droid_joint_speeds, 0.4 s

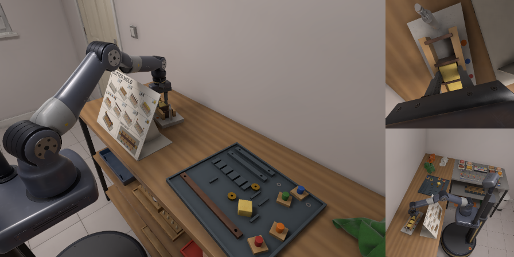R joints -21 68 38 0 74 -58, 663 227 71, 0 0 -100, -98 19 0, 41. Torso joints 575. Base. Camera 69 -692 649, 55 61 -57, 74 -67 0

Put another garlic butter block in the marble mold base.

[0.00, 0.00, 0.00, 0.00, 0.00, 0.00, 0.53, 0.000, 0.000, 0.000, 0.000]
